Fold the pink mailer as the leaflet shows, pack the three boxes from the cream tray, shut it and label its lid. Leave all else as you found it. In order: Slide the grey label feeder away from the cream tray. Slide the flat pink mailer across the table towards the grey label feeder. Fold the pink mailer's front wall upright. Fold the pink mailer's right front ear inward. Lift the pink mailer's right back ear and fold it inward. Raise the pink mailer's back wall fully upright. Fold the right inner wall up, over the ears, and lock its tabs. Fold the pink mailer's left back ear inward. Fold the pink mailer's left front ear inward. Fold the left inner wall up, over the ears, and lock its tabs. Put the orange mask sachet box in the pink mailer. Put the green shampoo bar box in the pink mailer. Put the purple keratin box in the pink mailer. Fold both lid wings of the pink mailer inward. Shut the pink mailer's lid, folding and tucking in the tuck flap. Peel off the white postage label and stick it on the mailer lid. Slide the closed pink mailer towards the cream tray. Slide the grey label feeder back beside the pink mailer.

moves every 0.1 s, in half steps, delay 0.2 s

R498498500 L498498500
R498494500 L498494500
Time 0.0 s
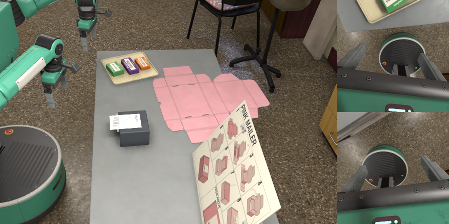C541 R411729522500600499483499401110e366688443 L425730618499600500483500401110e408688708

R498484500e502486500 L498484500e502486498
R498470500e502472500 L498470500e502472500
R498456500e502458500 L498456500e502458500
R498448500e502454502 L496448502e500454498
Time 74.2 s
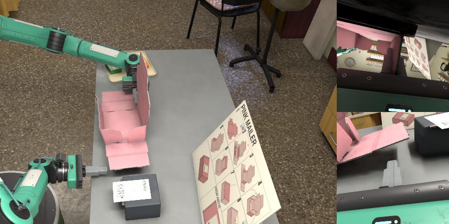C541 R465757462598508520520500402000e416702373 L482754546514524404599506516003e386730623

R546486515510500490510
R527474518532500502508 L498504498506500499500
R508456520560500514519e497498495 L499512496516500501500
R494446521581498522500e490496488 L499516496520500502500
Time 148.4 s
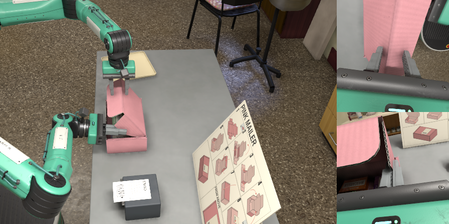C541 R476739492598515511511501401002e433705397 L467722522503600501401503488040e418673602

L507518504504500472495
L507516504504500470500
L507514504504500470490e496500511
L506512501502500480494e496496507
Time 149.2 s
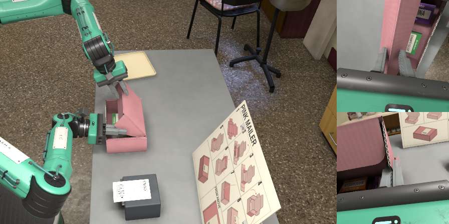C541 R476739492598515511511501401002e432704397 L470724522535593505407536488025e416672606

L498508502
hold
hold
R498500502499500506510
R498500502499500506508
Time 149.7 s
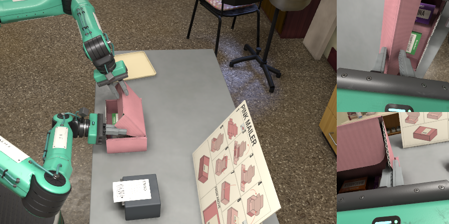C541 R476739492598515511511501401002e432705398 L470724522535594504407535488025e416672606

hold
hold
R498498502500500500509
hold
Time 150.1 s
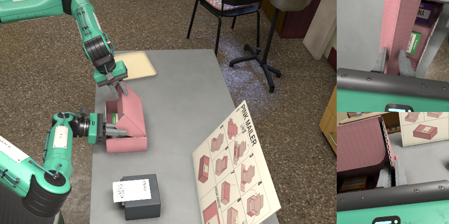C541 R476739492598517511511501401009e432704397 L470724522535594504407535488025e416672606

hold
hold
R482496498
R442488493
R416480479e490508488
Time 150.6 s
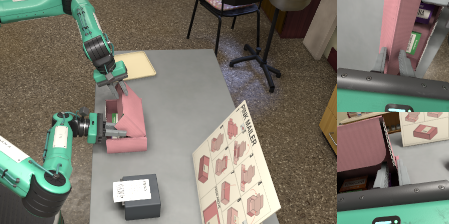C541 R476739492598517511511501401018e432705397 L470725522535594504407535488026e416672606

R421474456e482492466
R441470435498500500500e471478441 L496510501501500494500
R462472425494498501500e460466425 L487520502504500480500
R476478424485496501500e453458417 L478530500504500470500
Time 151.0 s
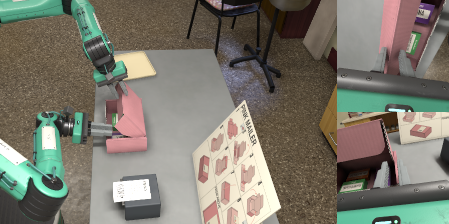C541 R461735486598517511511501401018e428704390 L470725522535593504407536488025e416672606

R488486426473490501500e445448416 L476532499503500466500
R498496428459484500500e438440414 L476532499503500466500
R505504432447480502500e433436417 L478532500505500466500
R509508434440478502503e429440427 L480534500505500464500
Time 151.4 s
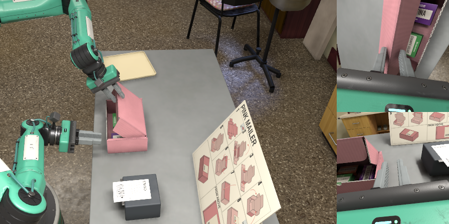C541 R457731470597520514517487402018e417693372 L466730522554584507417555489026e415675608

R510510439438476502500e429444437 L482534500505500464500
R510512441440476502500 L482536500505500466500
R511512443440478504500 L484536501505500466500
R512512441440478502500 L484532501503500476505
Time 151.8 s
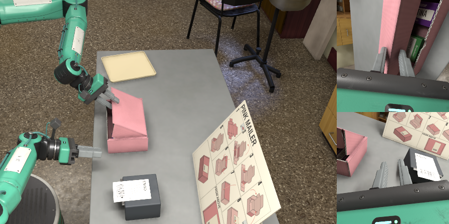C541 R459734456594529519532448421021e401682358 L462736521573567510433574492026e416680606

R512512441440476502500 L485518501500500500500
R510512441440476502500 L489506502497500524505
R510510441440478502500 L490500500495500534500
R510512439440478502503 L490498500495500536506e498482512
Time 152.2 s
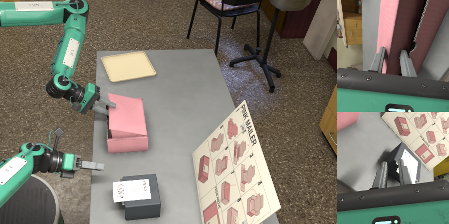C541 R462737443590539520544422456021e386677350 L459742521579560510440580493036e416684605

R510512439440476502500 L490500500495500538500
R508508449449480502500 L489498502495500538508
R505502473469490500500 L487500502495500536500
L486500499495500534506
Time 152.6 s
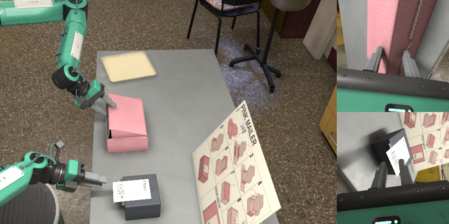C541 R464740430586549515549413499024e375677346 L457742521560580508421561490050e415681608

L486502499496500530500
L486508499495500524500
L488522500
L490530500
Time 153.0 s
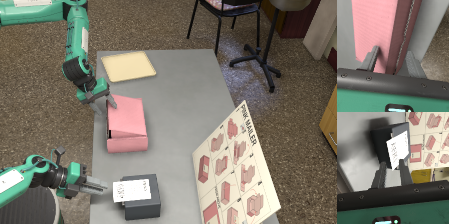C541 R465740428586550513549413508024e375677346 L455742521540591505409541488057e415681608

L492534500
L494534501
L496530501e501508494
L496520501e501504494
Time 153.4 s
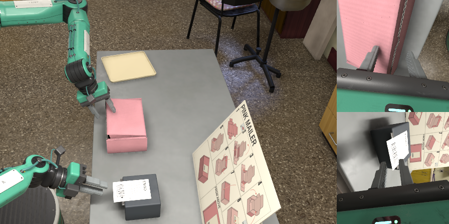C541 R465740428586550513549413508024e375677346 L454748521537593505408538488057e414685608

L496510501e500504498
Le501506496
hold
hold
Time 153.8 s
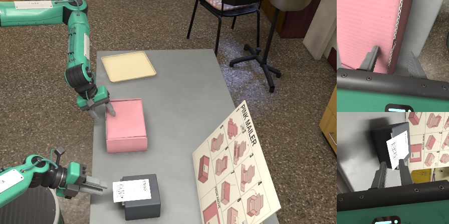C541 R464740428586550513549413508024e375677346 L454751521538592505409539488057e415685608

hold
hold
hold
R498496502
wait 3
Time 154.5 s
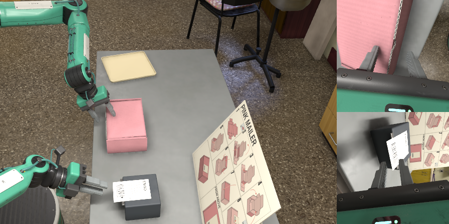C541 R465740428586550513549413508024e375677346 L454751521539592505409539488057e415685608

R506508501502500480500 L498478502
R514518501505500462500 L502452500499502506500
R519520506507500456500 L518440500492502509500
R521514506508500461500 L535448501485502513488
R529508510505500473500 L549456502480504516500
